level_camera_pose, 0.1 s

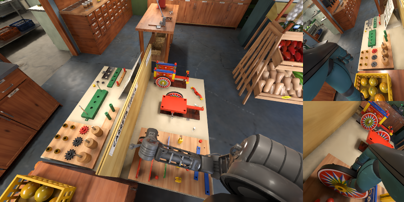R -9 720 220, -1 100 -1, 20 1 98, 6, tips 15 33 124, 22 54 125, 3 54 125, -12 54 121. L -463 261 -193, 0 100 0, 33 0 -94, 96, tips 15 12 123, 21 -106 124, 4 -106 125, -13 -107 122. Base. Head -48 55. Camera 1714, 0 81 58, 100 0 0
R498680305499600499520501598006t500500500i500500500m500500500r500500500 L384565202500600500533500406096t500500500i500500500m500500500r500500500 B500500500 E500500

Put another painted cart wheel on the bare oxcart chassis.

R499673307499600499521501598000t505539479i497477488m502488494r501495497
